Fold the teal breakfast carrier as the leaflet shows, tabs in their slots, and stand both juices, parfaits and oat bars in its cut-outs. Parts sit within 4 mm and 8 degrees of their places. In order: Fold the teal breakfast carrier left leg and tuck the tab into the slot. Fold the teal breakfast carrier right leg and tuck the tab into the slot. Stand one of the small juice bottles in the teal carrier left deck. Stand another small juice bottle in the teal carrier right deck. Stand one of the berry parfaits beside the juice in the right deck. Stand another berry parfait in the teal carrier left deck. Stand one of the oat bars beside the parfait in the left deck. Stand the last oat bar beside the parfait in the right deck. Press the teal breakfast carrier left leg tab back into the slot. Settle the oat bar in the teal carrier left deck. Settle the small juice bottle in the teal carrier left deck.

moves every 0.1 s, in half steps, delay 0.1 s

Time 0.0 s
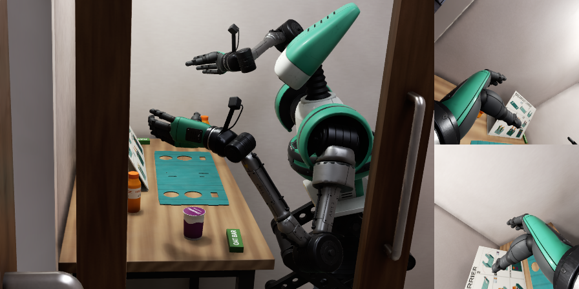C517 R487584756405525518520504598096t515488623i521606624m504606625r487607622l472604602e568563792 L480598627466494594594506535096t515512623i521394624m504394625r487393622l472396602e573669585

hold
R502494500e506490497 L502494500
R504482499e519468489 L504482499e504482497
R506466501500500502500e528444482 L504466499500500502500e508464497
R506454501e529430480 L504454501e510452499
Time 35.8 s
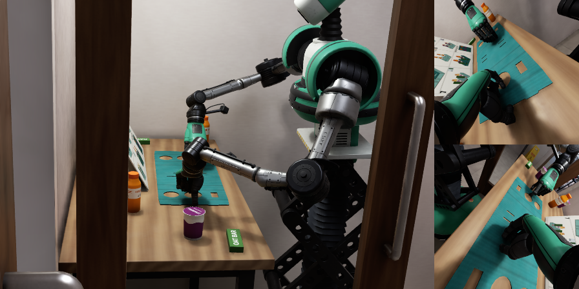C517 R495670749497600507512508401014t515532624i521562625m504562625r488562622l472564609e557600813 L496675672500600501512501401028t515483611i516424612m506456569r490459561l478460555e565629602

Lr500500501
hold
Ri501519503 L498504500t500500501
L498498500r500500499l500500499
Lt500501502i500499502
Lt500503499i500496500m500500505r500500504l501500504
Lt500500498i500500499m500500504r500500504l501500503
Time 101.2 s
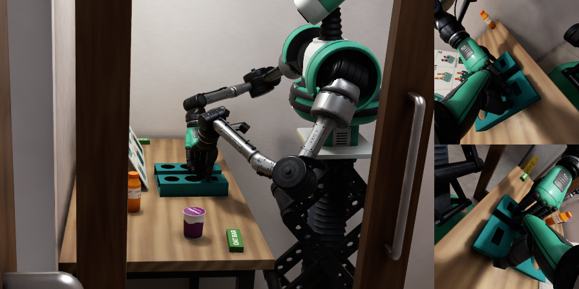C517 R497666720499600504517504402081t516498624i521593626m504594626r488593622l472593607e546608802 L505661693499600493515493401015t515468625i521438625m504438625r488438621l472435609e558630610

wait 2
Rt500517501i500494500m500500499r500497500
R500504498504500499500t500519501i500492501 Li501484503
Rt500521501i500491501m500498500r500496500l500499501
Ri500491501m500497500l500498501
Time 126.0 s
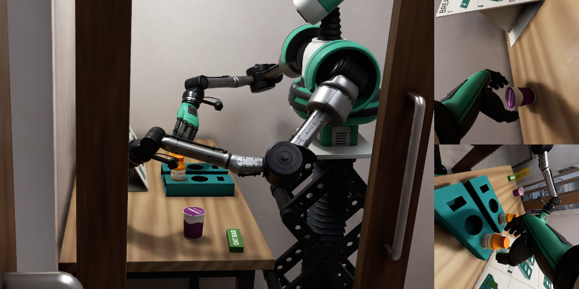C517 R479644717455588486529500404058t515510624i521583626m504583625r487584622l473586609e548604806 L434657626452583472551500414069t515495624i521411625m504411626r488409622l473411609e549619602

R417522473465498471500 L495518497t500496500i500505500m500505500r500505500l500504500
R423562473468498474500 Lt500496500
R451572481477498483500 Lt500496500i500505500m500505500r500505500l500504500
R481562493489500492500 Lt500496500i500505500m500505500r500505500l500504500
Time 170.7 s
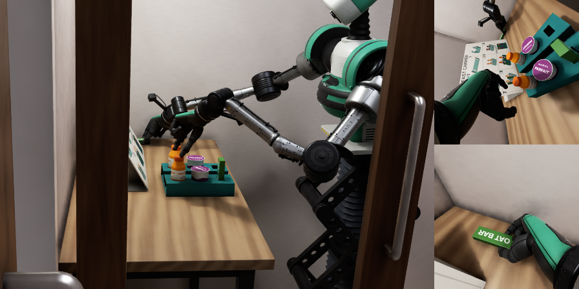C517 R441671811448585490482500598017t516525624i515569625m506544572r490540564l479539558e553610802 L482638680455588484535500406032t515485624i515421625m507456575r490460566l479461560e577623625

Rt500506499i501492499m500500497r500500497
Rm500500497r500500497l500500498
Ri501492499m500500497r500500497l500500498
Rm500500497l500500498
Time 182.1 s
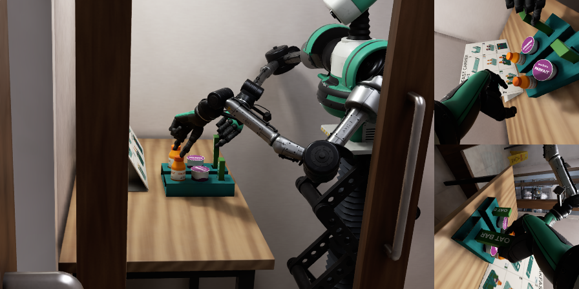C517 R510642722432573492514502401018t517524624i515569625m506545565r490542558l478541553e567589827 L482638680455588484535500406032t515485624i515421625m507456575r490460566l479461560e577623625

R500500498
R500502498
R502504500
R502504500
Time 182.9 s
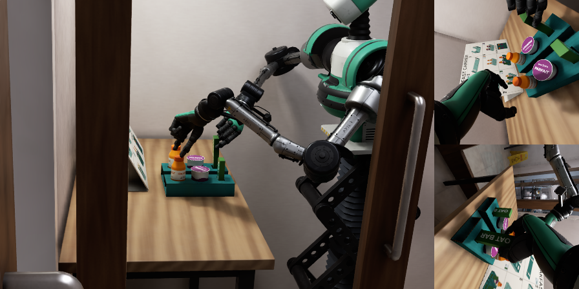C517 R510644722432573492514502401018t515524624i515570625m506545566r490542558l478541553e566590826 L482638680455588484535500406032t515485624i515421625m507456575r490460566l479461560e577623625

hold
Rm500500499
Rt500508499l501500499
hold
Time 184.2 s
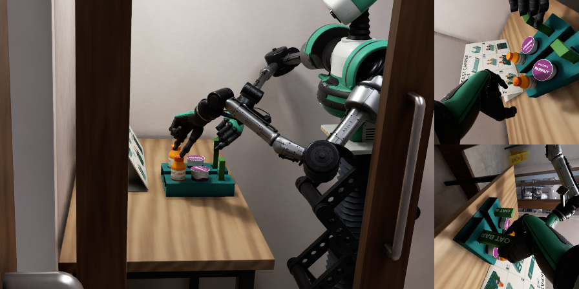C517 R510645722432573492514502401018t517524624i514570625m506545566r490542558l478541553e567591826 L482638680455588484535500406032t515485624i515421625m507456575r490460566l479461560e577623625

hold
R502514500
R502530500
R500534502
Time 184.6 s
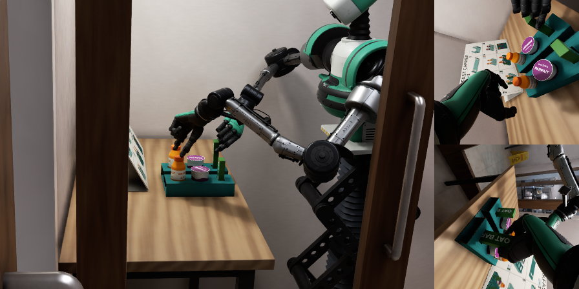C517 R510647722432573492514502401018t517524624i514570625m506545566r490542558l478541553e567591826 L482638680455588484535500406032t515485624i515421625m507456575r490460566l479461560e577623625

R500532502t499505499i501495499
R502520500t500502500i500498500
Rt500499500i500501500
Rt501499500i500501500
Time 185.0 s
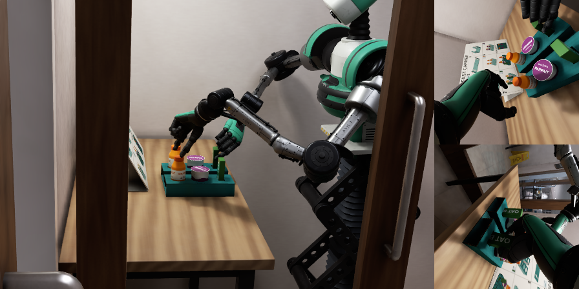C517 R510653722432573492514502401019t516523624i514570625m506545566r490542558l478541553e567594825 L482638680455588484535500406032t515485624i515421625m507456575r490460566l479461560e577623625

Rt501498500i500502500
Rt500498500i500503500
Rt500495500i500506500m500500501r500499501l500500501
Rt499493500i500506500m500499505r500500503
Rt499495500m500500506r500501504l501497503
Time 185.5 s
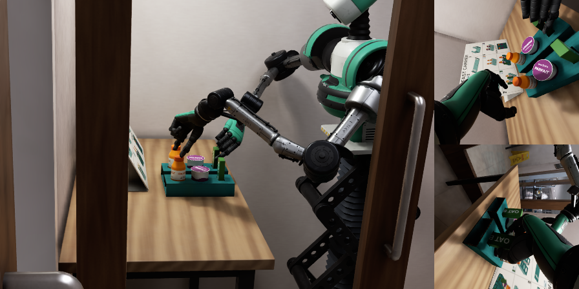C517 R510653722432573492514502401024t516520624i514574625m506545566r490542558l478541553e567594825 L482638680455588484535500406032t515485624i515421625m507456575r490460566l479461560e577623625

Rm500500505r500500504l501498503
Rm500500504l500499503
Rl500500502
Rr500500502l500500502
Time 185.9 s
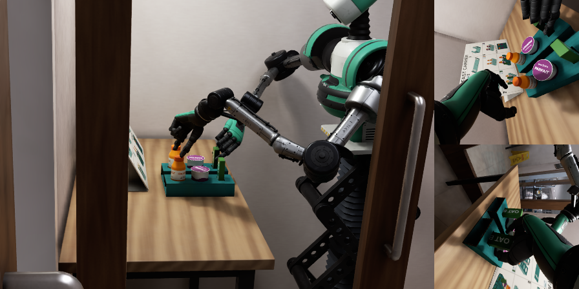C517 R510653722432573492514502401031t516515624i514578625m506544574r490542563l479539557e567594825 L482638680455588484535500406032t515485624i515421625m507456575r490460566l479461560e577623625

hold
Rr500499501l500500502
Rr500499501
hold
R500496502r500499501 L502498498t500501500i500499500
R506480502 L507492489
R510460501t499499500i500502500 L515486479t500503500i500497500
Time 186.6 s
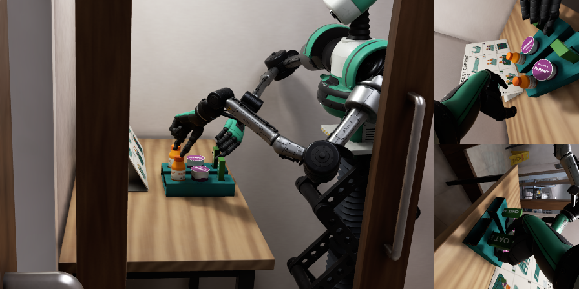C517 R510652722432573492514502401031t516515624i514578625m506544574r490540566l478539560e567594825 L483638680455588484535500406032t515486624i515421625m507456575r490460566l479461560e577623625

R510446501 L520482473
R510440499t500498500i501502500 L522480470
R506444500t500497500i501503500 L520480469t500502500i500498500
R502450500 L520480469t500503500i500498500
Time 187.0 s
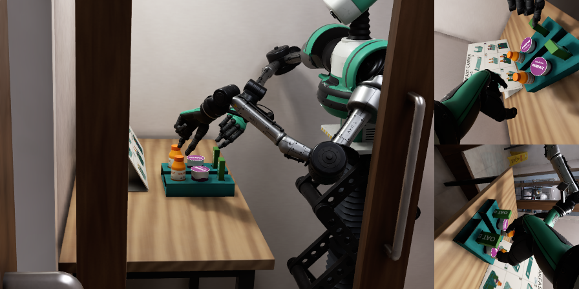C517 R513641722432573492514502401033t515514624i515580625m506544574r490540566l478539560e568589827 L487634674455588484535500406036t515488624i515418625m507456575r490460566l479461560e580622621

R498454500t500496500i500504500 L522478468t500503500i500497500
R498454500t500498500i500502500 L522480468
R500456500t500496500i500504500 L518480471t500503500i500497500
R500460500 L516484475t500502500
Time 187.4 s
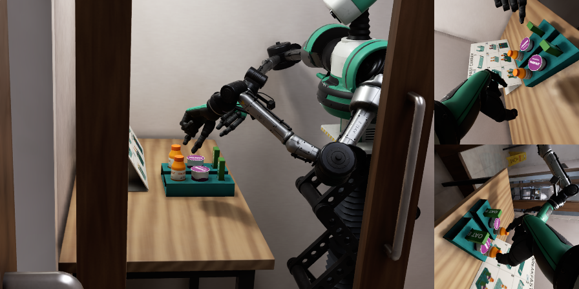C517 R513631722432573492514502401039t515510624i515584625m506544574r490540566l478539560e568585828 L491630667455588484535500406041t515491624i515415625m507456575r490460566l479461560e584621615

R500474500 L509490485
hold
hold
hold
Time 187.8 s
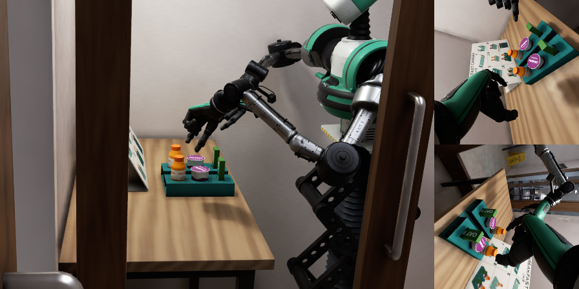C517 R513626722432573492514502401042t515508624i515587625m506544574r490540566l478539560e568584829 L492628664455588484535500406043t515493624i515413625m507456575r490460566l479461560e586620613

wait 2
Lt500501500i500499500
Lt500505500i501494500m499499511r500500503l500500501
Lt500511500i503487500m498489532r499498527l501503512
Lt500515499i505487500m498461546r496473551l499491537
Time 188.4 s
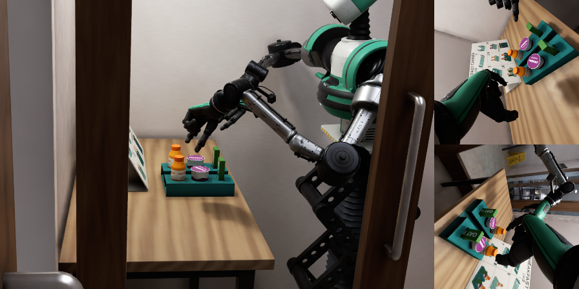C517 R513626722432573492514502401042t515508624i515587625m506544574r490540566l478539560e568584829 L492628664456588484535500406048t515496624i516409626m506456582r490460569l479462561e585620613

Lt500514499i505488499m498441537r497444549l493459546
Lm500450517r498443526l491438528
Li501497499m500477501r501464505l494449505
Lm500492499r501482498l499473494
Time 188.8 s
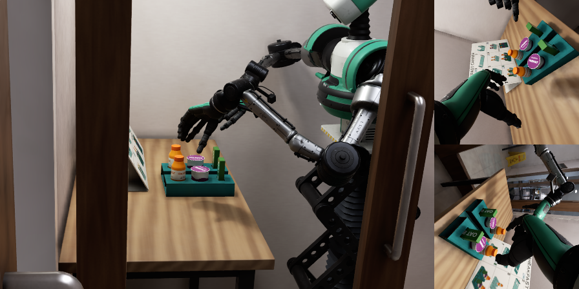C517 R513626722432573492514502401042t515508624i515587625m506544574r490540566l478539560e568584829 L492628664456588484535500406096t515511623i521396625m504398626r487406623l472414609e585620613

Lt500501500l501489496
Lr500495499l500495497
Rt500502500i500499500 L502500500t500495502i500501501m500501500r500501500l500501500
R506512506502500502500t500507500i500494500 L513498511498502502500t500498501m500500499r500504500l500501501
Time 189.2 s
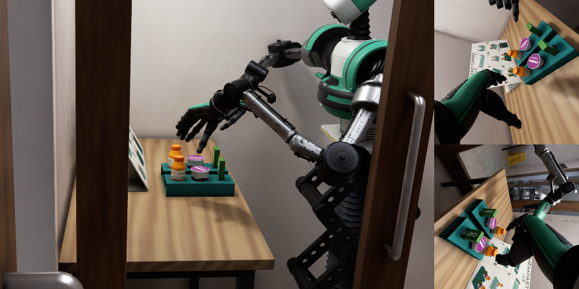C517 R513626722432573492514502401042t515508624i515587625m506544574r490540566l478539560e568584829 L492628664456588484535500406096t515512623i521396625m504394626r488394622l472398604e585620613

R517528513506498504500t500512500i500488500 L530498530496506506500t500493502i500504501m500502500
R525544518511498507500t500511500i500488500 L552504553493510509500t500498500i500502500m500503500
R532554522513498509500t500510500i500488500 L569512569489512511500t500496501i500504501m500502500
R530560524513496509500t500508500i500488500 L577524577489514513500t500501500i500499500m500502500
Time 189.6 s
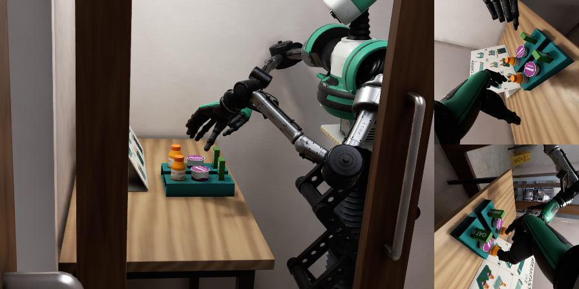C517 R516634725429571495515508401025t515519624i515574626m506544574r490540566l478539560e570585830 L501628672450585483530498405093t515506625i521399625m504397625r488398622l472399604e588622613

R525562520513496507500t500509500i500489500 L578538579491514513500i500499500m500502500
R511560513510498505500t500509500i500494500 L573554575493512513500e551532517
R494558504t500501499i500496499 L567570568493512513500e557532518
R484556499t500499500i500498500 L556584554495512510500
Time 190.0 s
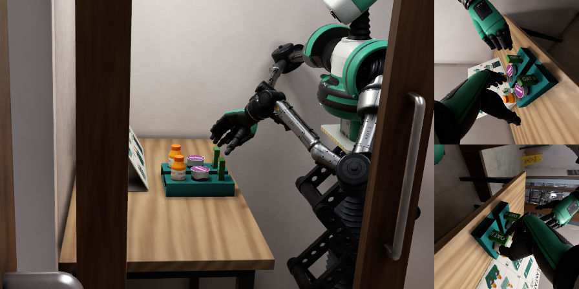C517 R520647729426567500516517403009t515530624i515563626m507544574r490540566l478539560e573588831 L517637689440578483521495402094t515507625i521399625m504399625r488398622l472399604e598627614

R478554496t501500500i500499500 L541596541497508508500
R482546495t501505499i501496499r500500499l501500499e485518487 L526588524496506504500
R492536499t500501500i500500499r499500500l501500500 L513570511498504502500
R496520500i499500500 L504542504500502502500
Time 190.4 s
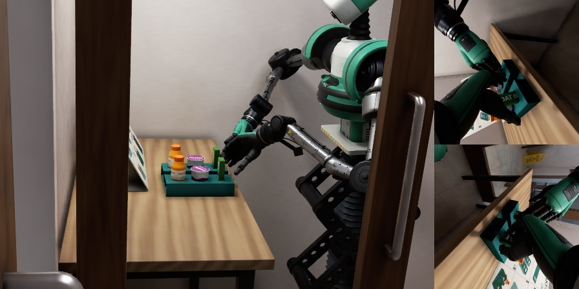C517 R516658729426567500516517403006t516531624i516560625m507544574r490540566l479539559e571593828 L525655696435574484516493402094t515507624i521399625m504399625r488398622l472399604e609632617

R500508500t500503499i500497499m500500499r500500499l500500499 L502516502
Rt501509498i502491498m500500497r500500497l500500497 L502502500
Rt501511497i502489497
Ri501494498m500500497r500500497l501500497
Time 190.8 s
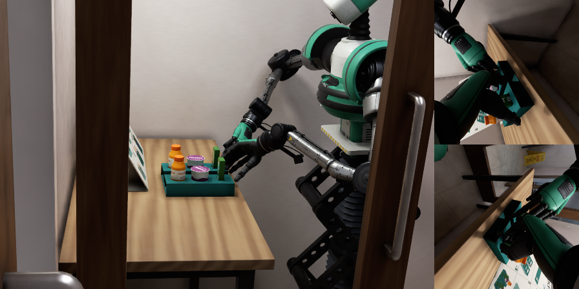C517 R516660729426567500516517403000t516536623i517554623m507544572r490540564l479539558e570594827 L525659697434574485516493401094t515507624i521399625m504399625r488398622l472399604e612632617

R500502500t499495502i498509502m500500502r500500502l500500502
R500508500i498510503m500499503r500500502l500500502
R500514500t499494502
R502514500i499504501m500500501r500500502l500500501
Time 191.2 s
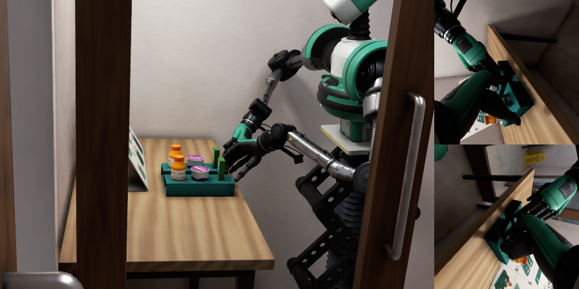C517 R516660728426567499516517403001t515534624i516557624m507543573r490540565l479539558e570594827 L525659697434574485516493401094t515507624i521399625m504399625r488398622l472399604e612632617

R500516502502500500500i499506502
Ri499508502
R500516504i498509502
Ri498511503
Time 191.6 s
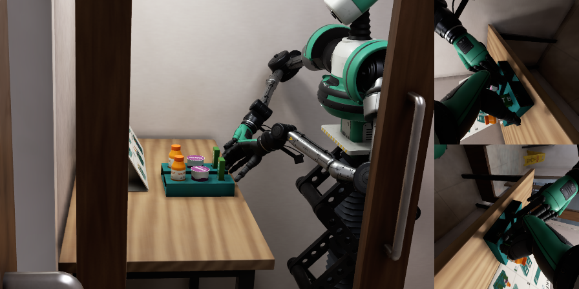C517 R516661728425566499516517403002t515532624i516556624m507544574r490540566l478539559e570595827 L525659697434574485516493401094t515507624i521399625m504399625r488398622l472399604e612632617

Ri498512503
Ri498513503
Ri498514503
R500516504i498514503
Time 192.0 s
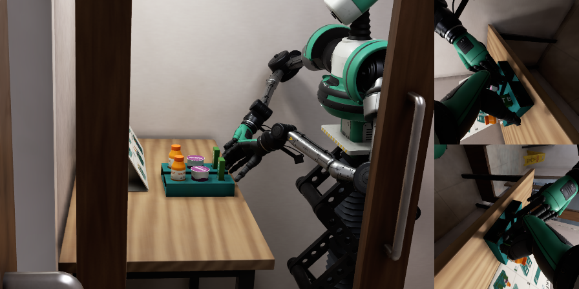C517 R516661728425566499516517403003t515532624i516557624m507544574r490540566l478539559e571595827 L525659697434574485516493401094t515507624i521399625m504399625r488398622l472399604e612632617

Ri498515503
Ri498516503 L494506502
L487514509i500501500m500501500l500499499
Ri498517503 L482522507t500498500r500501500l500501501
L484524501t500493501i500504501m500502500r500505500l500504502
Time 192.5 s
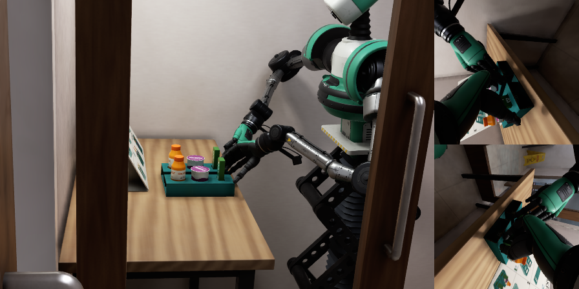C517 R516661729425566499516517403003t515532624i516558624m507544574r490540566l478539559e571595827 L524661698434574485516493401093t515507625i521400626m504399625r488398622l472399604e611633618

Ri497518503 L484526497t500496500i500505500m500505500r500505500l500501501
Ri497519504 L484526495500500498500t500493499i500510499m500511500r500509500l500504502
L488518497t500491499i500509499m500512500r500512500l500507503
Ri497520503 L494510496t500498500i500498500m500500501r500506500
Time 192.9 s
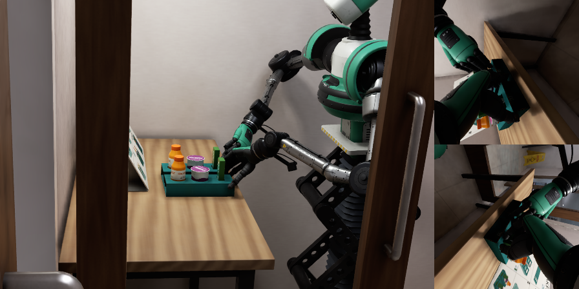C517 R516660729425566499516517403004t515532624i516558625m507544574r490540566l478539559e571595827 L521666698435574484515493401079t515501624i521407625m504406625r488406622l472402606e610633619

Lt500496501i500499501m500499500r500501500
Ri497521502 Lt501491502i500502501
R500516498 Lt501490502i500504501m500502500
Ri497522503 Lt501490501i500505500m500504500l500502501
hold
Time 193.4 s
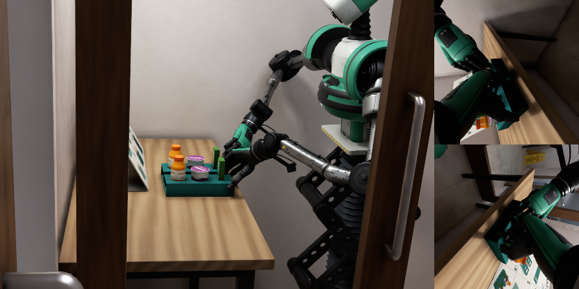C517 R516660729425566499516517403004t515532624i516559625m507544574r490540566l478539559e571595827 L521667698435574484515493401079t515500625i521406626m504405625r488408621l472408608e609633619

Ri497522503 Lt501482500i500509500m500506499r500503500
Lt502471499i500514501m500509500r500504500
R498514498i497523502 L498502498502500500500t502470499r500505500
L498500498506500500500t502469498i499515500m500510499
Ri497523502 L498498498508500501500i499515500m500510499
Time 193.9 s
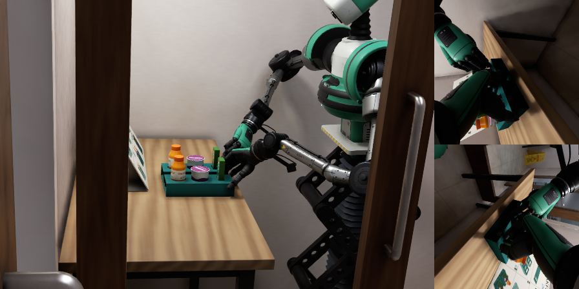C517 R516660729425566499516517403004t515532624i515560625m507544574r490540566l478539559e571595827 L521667698435574484515493401077t515499625i521408626m504407625r487409621l472410609e610633619

L498498498508500501500r501505500
L498496498510500501500
L496496498510500501500
L496498500508500501500i499510500r501506501
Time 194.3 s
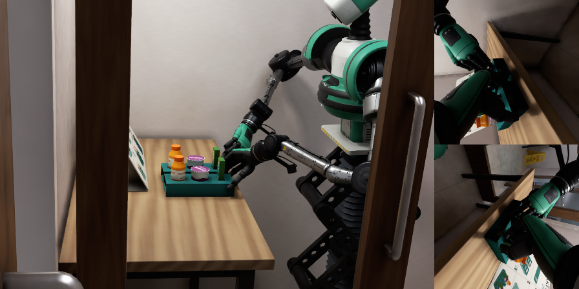C517 R516660729425566499516517403006t515532624i515562626m507544574r490540566l478539559e571595827 L521666697434574488516498401075t515499625i521411626m504408625r487410621l472410609e611632617

Ri498520502
L496500504
hold
Li499507501m500506500r501505500
Lt502475500i499504501m500504500r501504500
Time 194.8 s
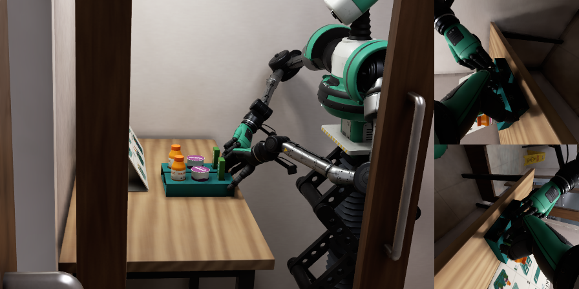C517 R516660729425566499516517403006t515532624i515562626m507544574r490540566l478539559e571595827 L521666697433574490516501401073t515499625i521413626m504409625r487410622l472410609e612632617

Ri498519502 Lt501480500i499502500m500503500r501503500
L496500504500500498500t501483501i499502500m500503500
Lt501485501i499501500m500502500
L496502502500500498500t501486501i499501500r501502500
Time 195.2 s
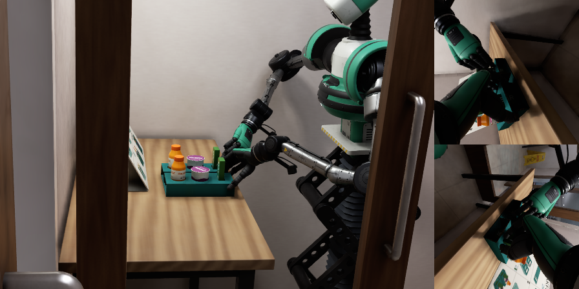C517 R516660729425566499516517403006t515532624i515562626m507544574r490540566l478539559e571595827 L521666697434574490516500401075t515500625i521411626m504409625r487410621l472410609e611632617

Lt501487501i499500500m499502500
Ri498518502 L498502502498500500500t501488501
Lm500502500
Lt501489501
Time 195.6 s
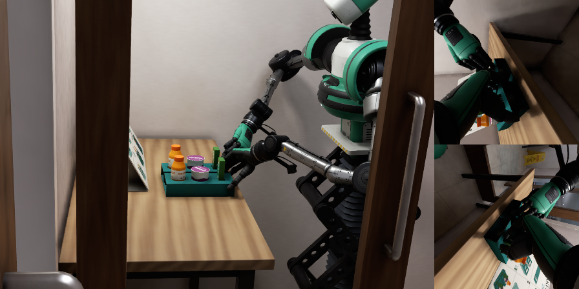C517 R516660729425566499516517403006t515532624i515563626m507544574r490540566l478539559e571595827 L521666697434574489515499401078t515501625i520409626m504408625r488410621l472410609e611632617

Lt500489501
Lm500502500
Lr500501500
Ri498517501 Lt500491501i500501500
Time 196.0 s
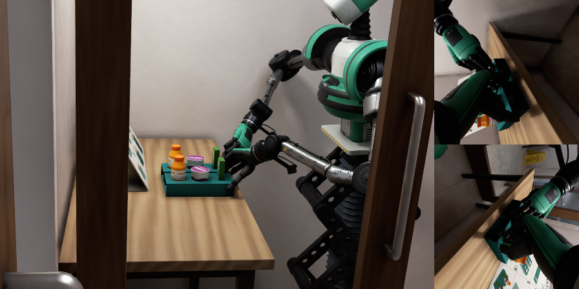C517 R516660729425566499516517403006t515532624i515563626m507544574r490540566l478539559e571595827 L521666698434574489515499401078t515501625i520408626m504407625r488410621l472410609e611632617

Lm500501500
Ri498517502 L498502500500500498500t500492500
L498502500496500498500
Ri498516502 L498504500494500498500t500493501
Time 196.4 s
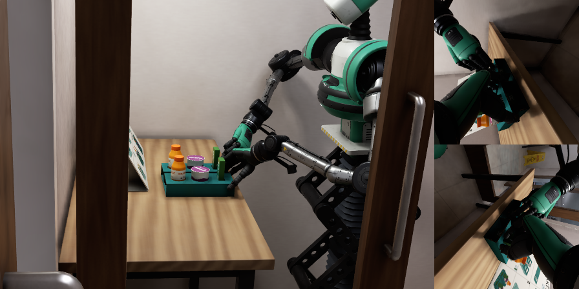C517 R516660729425566499516517403006t515532624i515563625m507544574r490540566l478539559e571595827 L521666698434574489515499401079t515501624i521407625m504407625r488410621l472410609e611632617

Ri498516502 L498504502494500498500
L498504500494500498500
L498504500494500498500
Ri499515502
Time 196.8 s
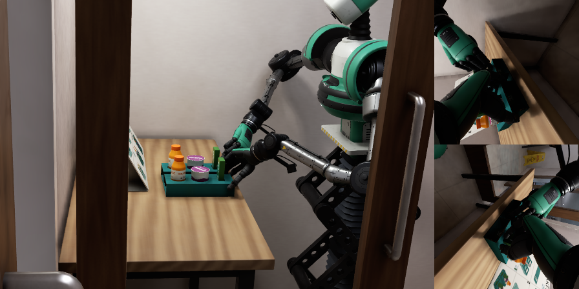C517 R516660729425566499516517403006t515532624i515563625m507544574r490540566l478539559e571595827 L521667698434574486515494401080t515502624i521407625m504407625r488410621l472410609e610633618

L498504500498498498500
hold
hold
Ri499515503 L498502498t500495501i500501501
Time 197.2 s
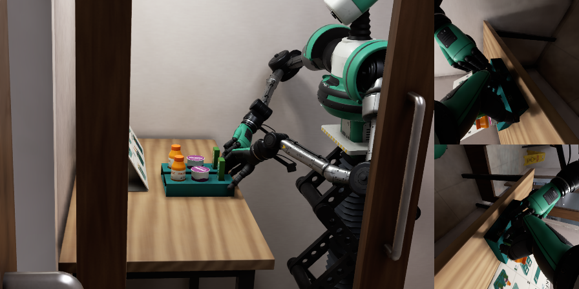C517 R516660729425566499516517403006t515532624i515563625m507544574r490540566l478539559e571595827 L521667698435574484516493402080t515502624i520407625m504407625r487410621l472410609e610633619

Ri499514503 Lt500499500i500501500m500501500r500501500
Lt500501500i500499500m500499500r500499500l500499500
R500516500 Lt500501500m500498500r500498500l500498499
Lt500502500i500498500m500497500r500497500
Lt500502500i500497500m500497500r500497500l500496499
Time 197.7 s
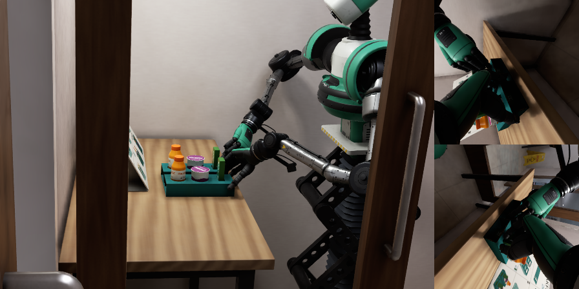C517 R516660729425566499516517403005t515532624i515562626m507544574r490540566l478539559e571595827 L521667698435574484516492402083t515504624i520406625m504406625r487408621l472410609e610633619

Lt500504500i500496500m500496500r500497500l499494498
Lt500501500i500495500m500495500r500496500l499494498
Li500497500m500495500
Ri499515501 Lm500495500
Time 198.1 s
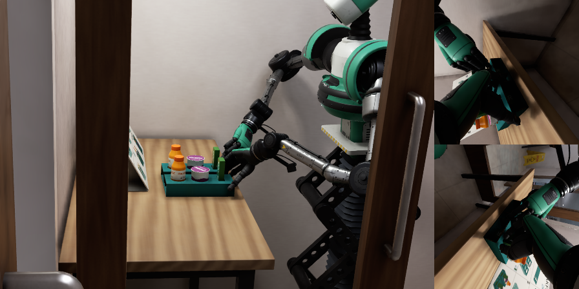C517 R516660729425566499516517403005t515532624i515561626m507544574r490540566l478539559e571595827 L521667697435574484516492402090t515507624i520401625m504403626r487404621l472405607e610633619

Lm500495499
L498500500m500495499
R502512500 L500496500m500495499
R508496501 L508482503m500495499
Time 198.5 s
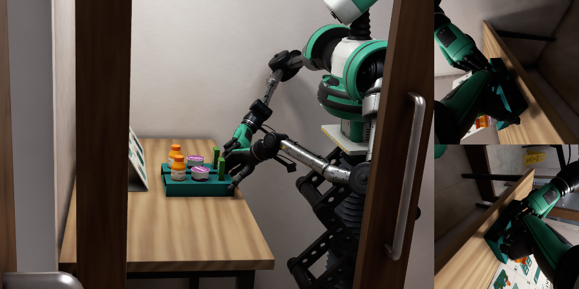C517 R516660729425566499516517403006t515532624i515562625m507544574r490540566l478539559e571595827 L521667697435574484516492402090t515506624i520400625m504401626r487403621l472404607e610633619

R514476503t500499500i499515502 L516466505m500495499
R512452503500500498500 L520456507502502502500
R508436501t500496500i500494499 L522452504504502506500m500502500r500496500l500496498
R502434498498500498500i500490498 L516452501507500512500
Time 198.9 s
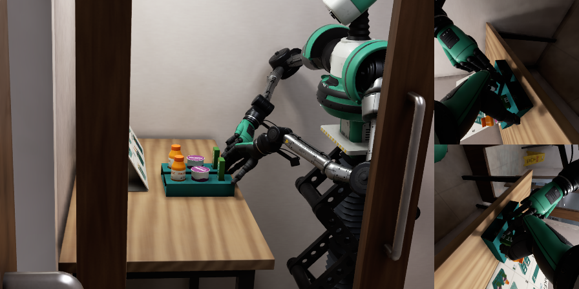C517 R518655729426567499516517403013t515531624i514577627m507544574r490540566l478539559e572592829 L524661698435574485515493401093t515506624i520400625m504396625r487403621l472404607e610633618

R494438496498502496500t500495500i500493498 L510460497509500513500m500503501
R488448495495502492500 L504478500t500501500
R486456495493502492500t500495500i500502500 Li501500500m500501500l500497499
R485460493491502491500
